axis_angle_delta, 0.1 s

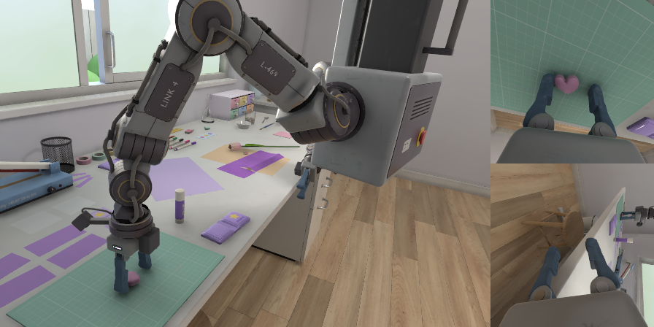R 203 -82 4, -22 82 -52, -14 50 85, 40. L 206 499 20, 0 1 -100, 38 -93 0, 52. Base. Camera -219 739 421, 58 -73 -36, -76 -65 9

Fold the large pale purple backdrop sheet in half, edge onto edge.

right position: 0.0 0.0 0.0
left position: 0.0 -0.1 0.7
base: 0.0 0.0 0.0
